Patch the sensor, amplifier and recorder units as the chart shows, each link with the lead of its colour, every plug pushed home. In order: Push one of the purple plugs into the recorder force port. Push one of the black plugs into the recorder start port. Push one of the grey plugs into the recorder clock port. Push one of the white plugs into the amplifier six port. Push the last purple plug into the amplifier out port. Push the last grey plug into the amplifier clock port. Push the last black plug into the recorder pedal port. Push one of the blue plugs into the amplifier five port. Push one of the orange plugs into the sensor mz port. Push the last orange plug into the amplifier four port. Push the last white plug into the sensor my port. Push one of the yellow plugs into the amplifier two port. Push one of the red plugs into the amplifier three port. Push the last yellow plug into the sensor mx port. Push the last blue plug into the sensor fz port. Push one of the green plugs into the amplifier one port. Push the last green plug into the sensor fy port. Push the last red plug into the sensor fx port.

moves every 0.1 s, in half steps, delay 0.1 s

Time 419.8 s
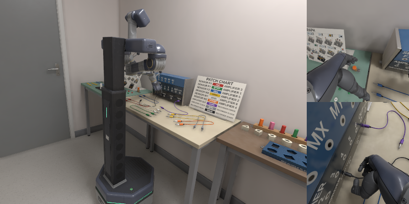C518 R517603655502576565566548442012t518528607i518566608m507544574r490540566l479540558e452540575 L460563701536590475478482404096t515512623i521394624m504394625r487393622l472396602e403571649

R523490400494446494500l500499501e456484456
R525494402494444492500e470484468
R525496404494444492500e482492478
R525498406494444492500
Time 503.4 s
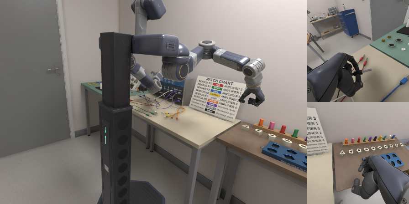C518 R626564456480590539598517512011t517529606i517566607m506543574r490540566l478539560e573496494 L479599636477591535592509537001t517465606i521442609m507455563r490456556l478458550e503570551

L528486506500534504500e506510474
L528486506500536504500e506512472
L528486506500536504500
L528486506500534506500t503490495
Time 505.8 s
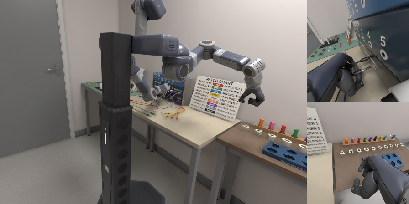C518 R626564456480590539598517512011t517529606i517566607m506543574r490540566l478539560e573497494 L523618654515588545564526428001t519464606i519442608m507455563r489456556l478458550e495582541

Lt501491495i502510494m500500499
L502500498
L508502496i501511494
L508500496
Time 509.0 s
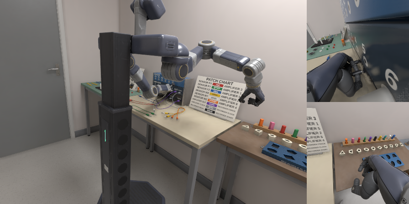C518 R626564456480590539598517512011t517529606i517566607m506543574r490540566l478539560e573497494 L532618661522584549563526427001t516464605i518442608m507455563r490457556l478458550e497578548

hold
hold
R500502506 L510496504t504480489i504520487
R494508530500502498500 L506496500t502490495i502511494
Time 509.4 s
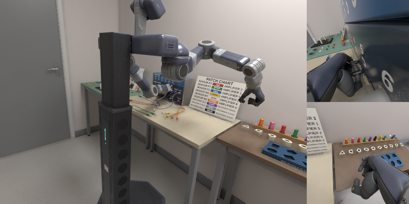C518 R626563456480590539598517512011t517529606i517566607m506543574r490540566l478539560e573497494 L532618661523584550563526427001t516464605i518442608m507455563r490457556l478458550e497578548

R488518560500506496500 L502496496t500501500i500501500
R485524586500508494500e426508558 L500498496t500502500i500499500
R479530602500510492500e406510563 L498494496t500503500i500498499
R477532610500512490500e392516561 L490474488500500500500t500504500i500497499
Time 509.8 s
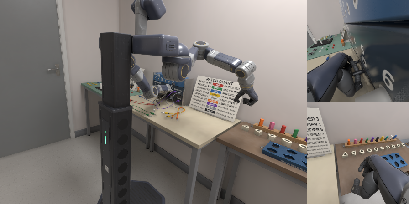C518 R624568472485590540599514507011t517529606i517566607m506543574r490540566l478539560e558499506 L532617660523584550563526427003t516466605i518440609m507455563r490457556l478458550e497579547

R477534614500512490500e384520553 L480452480t500506500i499494499m500501503r500502502l501501502
R477534614500512492500e388524539 L464436468498502500500t501503501m500501506r500501503l501502505
R477534614500512492500e390528529 L450426458496506498500r500502507l500501504
R479534614500510490500e402522517 L442422454492516496500t501500501m500500506r500500505l501502504
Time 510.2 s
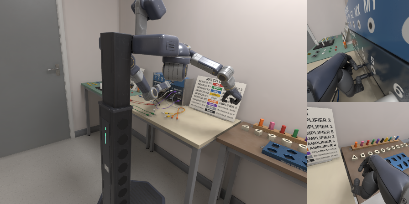C518 R619576498494591540600507498011t517529606i517566607m506543574r490540566l478539560e533504515 L526606655524584548562525426011t516471606i517434608m507456567r490458559l478460553e495583538

R479534610500510490500 L436422454488526496500m500500506r500501503l501501504
R483528596500510492500 L432422454484534496500r500500502l501501504
R486520576500508494500 L430426452480540496500i500501500r500500502
R492512540500504496500e472516502 L428436448478544496500r500500502
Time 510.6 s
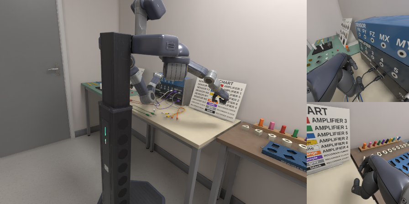C518 R615583521503591540600501491011t517529606i517566607m506543574r490540566l478539560e517507516 L512589645536587534546515412011t517471607i517434608m507456573r490459564l479461558e491586536

R496504510 L426442446478546496500l500500501
L424446446478548498500r500501501
L424446444478548502500r500501501
L426442446478548504500m500500501
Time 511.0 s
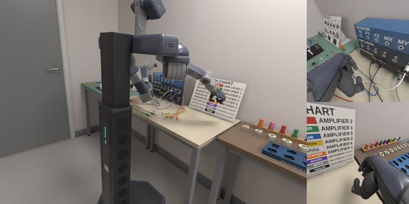C518 R615584524504591540599500489011t517529606i517566607m506543574r490540566l478539560e516508516 L496577632544590505513499401011t517471607i517435608m507456574r490459565l479461559e491581549

L428440454480542506500e521424600
L440450474488526504500e580376574
L472474478490518502500e604356535
L492488474490518502500e564396518
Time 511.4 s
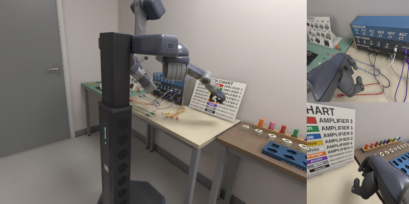C518 R614584524504591540599500489011t517529606i517566607m506543574r490540566l478539560e516508516 L482566624540590485488489401011t517471607i517435608m507456574r490460566l479461560e504558564

R502500496 L488486478492514504500e526432518
L482484484494510504500e518432518
L488488490496508502500e512450512
Le504482504
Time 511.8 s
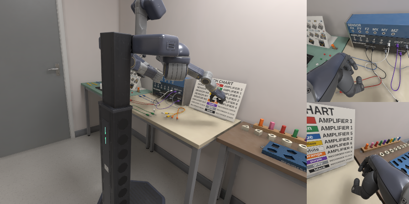C518 R615584524504591540599500489011t517529606i517566607m506543574r490540566l478539560e516508516 L480564620537590476478484404011t517471607i517435608m507456574r490460566l479461560e509544568

hold
hold
hold
hold
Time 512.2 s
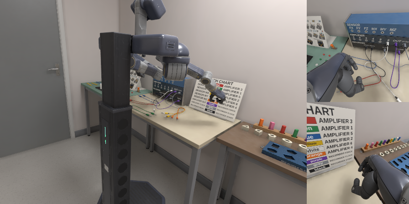C518 R615584524504591540599500489011t517529606i517566607m506543574r490540566l478539560e516508516 L479564619536590475477483404011t517471607i517435608m507456574r490460566l479461560e509544568

hold
L500498494
hold
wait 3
Re492528504
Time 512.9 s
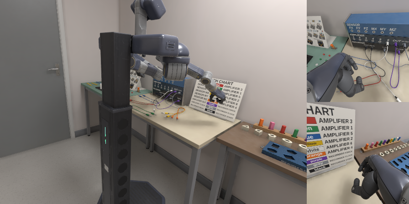C518 R615584524504591540599500489011t517529606i517566607m506543574r490540566l478539560e516508516 L480564619536590475478483404011t517471607i517435608m507456574r490460566l479461560e509544567

Re488546504
Re492538502
hold
hold
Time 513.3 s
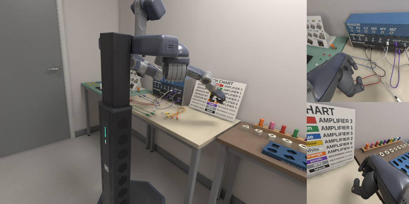C518 R615584524504592540599500490011t517529606i517566607m506543574r490540566l478539560e513516516 L479564619536590475478483404011t517471607i517435608m507456574r490460566l479461560e509544568

hold
hold
B502504506
B504510516
B507518527
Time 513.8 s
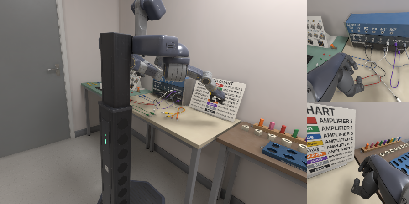C518 R614584527504591541600500491011t517529606i517566607m506543574r490540566l478539560e512516519 L478563620536590476479483404011t517471607i517435608m507456574r490460566l479461560e506544570

B509525538
B512531548
B514537557
B515542564
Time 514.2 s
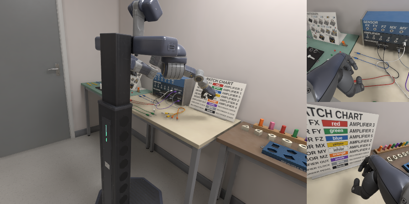C518 R600584556498591541600500504011t517529606i517566607m506543574r490540566l478539560e498516537 L453564631539590481491483402011t517471607i517435608m507456574r490460566l479461560e485544587

B515545569
B516547573
B517549575
B517549576
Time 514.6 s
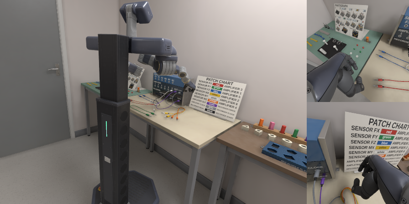C518 R569584601490591539597500525011t517529606i517566607m506543574r490540566l478539560e473515561 L409564642542590490513483402011t517471607i517435608m507456574r490460566l479461560e449544607

B516549575
B516547572
B515543566
B514539560
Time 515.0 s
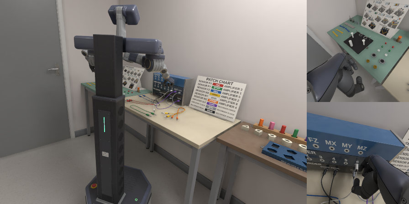C518 R525584640481592536588500547011t517529606i517566607m506543574r490540566l478539560e443515578 L360564643544590500535483408011t517471607i517435608m507456574r490460566l479461560e409544617

B512534553
B511528544
B508521533
B506514522
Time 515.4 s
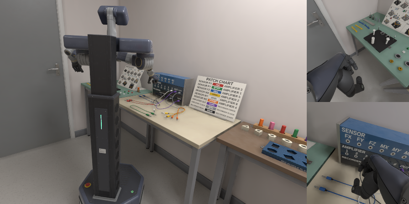C518 R492584660476592532580500560011t517529606i517566607m506543574r490540566l478539560e422516585 L329564637543590506549483414011t517471607i517435608m507456574r490460566l479461560e384544619

B503507511
hold
hold
hold
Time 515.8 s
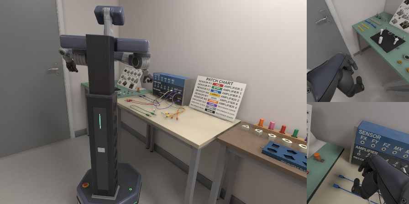C518 R486584663475591532578500562011t517529606i517566607m506543574r490540566l478539560e419516586 L323564636543590508551483416011t517471607i517435608m507456574r490460566l479461560e380544619

hold
hold
hold
hold
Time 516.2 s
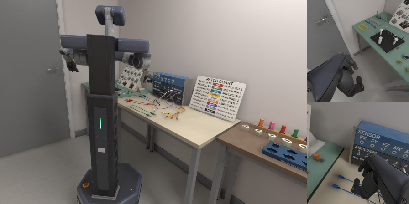C518 R486584663475591532578500562011t517529606i517566607m506543574r490540566l478539560e419515586 L323564636543590508551483416011t517471607i517435608m507456574r490460566l479461560e380544619

hold
R502522510
R502546526
R502564540
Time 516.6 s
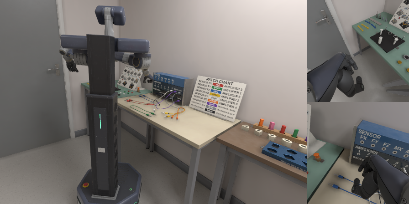C518 R486588665475591532578500562011t517529606i517566607m506543574r490540566l478539560e421519588 L323564635543590508551483416011t517471607i517435608m507456574r490460566l479461560e380544619

R500576548e528552532
R500580546e530552530
R498578538e528550524
R496566524e522542516
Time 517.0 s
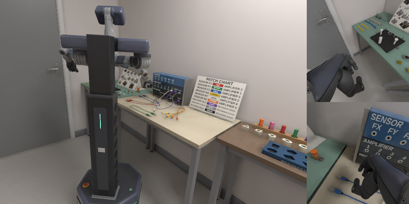C518 R486605675475592531578500562011t517529606i517566607m506543574r490540566l478539560e426531594 L323564636543590508551483416011t517471607i517435608m507456574r490460566l479461560e380544619

R496548512502500500500e516530510
R496526504e508518504
hold
R502500498
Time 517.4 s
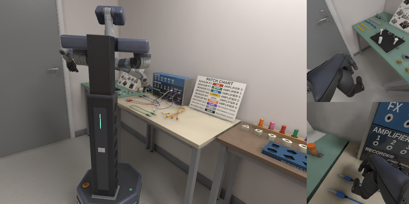C518 R485614678475591532578500562011t517529606i517566607m506543574r490540566l478539560e428535595 L323564636543590508551483416011t517471607i517435608m507456574r490460566l479461560e380544619

hold
hold
hold
R496518504
R490536512
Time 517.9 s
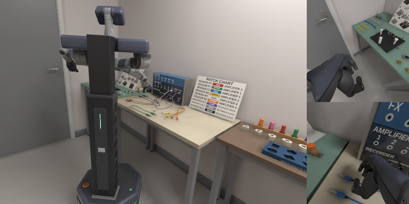C518 R484615679475591532578500562011t517529606i517566607m506543574r490540566l478539560e429536595 L323564636543590508551483416011t517471607i517435608m507456574r490460566l479461560e380544619

R486546518
R484548518t500502500i500497500
R490540512t501504499i501496499m500500499
R496528504t500502500i500498500m500501500
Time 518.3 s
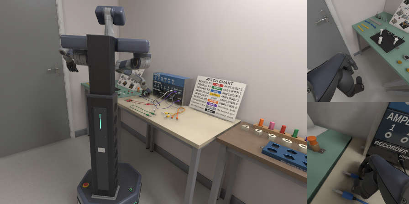C518 R481626683475591532578500562008t517530606i518564607m506543574r490540566l478539560e432541597 L323564636543590508551483416011t517471607i517435608m507456574r490460566l479461560e380544619

R500512500t501504499i501496499m500500499r500500499l501500499
Rt500499501i500500501m500500501r500500501l501500500
R502502496t500501500i500498500m500500499r501500500
Rt500505498i501494498m500500497r500500498l500501498
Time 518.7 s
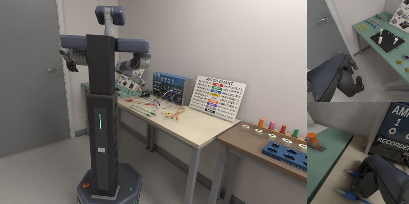C518 R481627683475591532578500562005t518533605i518562607m506543574r490540566l479539559e433542597 L323564636543590508551483416011t517471607i517435608m507456574r490460566l479461560e380544619

Rt501512495i502487494r500500497l500500497
Rt502519490i504482489m500500497r500500497
Rt502518490m500500497r500500497l501501498
Rt502519489i504483490m500500497r500500497l501501498
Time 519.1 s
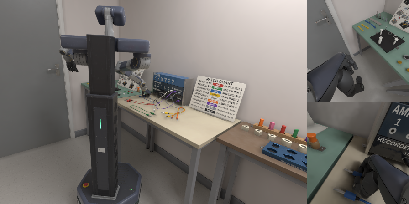C518 R481627683475591532578500562000t518536604i519558606m506543569r490540562l479539556e433542597 L323564636543590508551483416011t517471607i517435608m507456574r490460566l479461560e380544619

Rt502517491i503484491m500500497r500500497l501501498
Rt502518490i504483490m500500497r500500497l500500498
R502502498t502518489i504482489m500500497l500500498
Rm500500497r500501497l500500498
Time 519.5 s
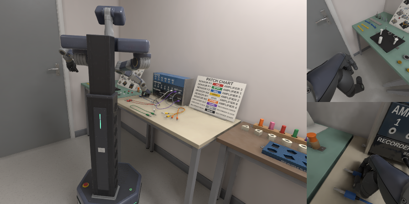C518 R481627683475591532578500562000t518536605i518559606m506544566r490540559l479540553e433542597 L323564636543590508551483416011t517471607i517435608m507456574r490460566l479461560e380544619

R502498498m500501498l500501498
R502482498
R502458498t502517490i504483490m500501499r499501499l500501499
R502430496t501513493i503487493m500501498r499501499l500501499e488442504
